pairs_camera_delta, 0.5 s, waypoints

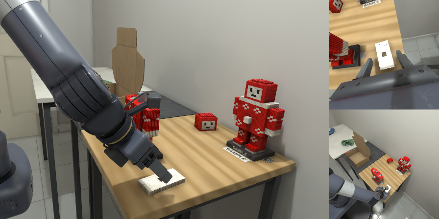R -22 122 509, 47 65 59, 59 27 -76, 70. Base. Camera 321, 6 -95 -30

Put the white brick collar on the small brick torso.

position x=+17 y=+28 z=+25 rotation rx=+0.4 ry=+0.0 rz=+0.1 | base forward=+0 left=+0 turn_left=+0.0
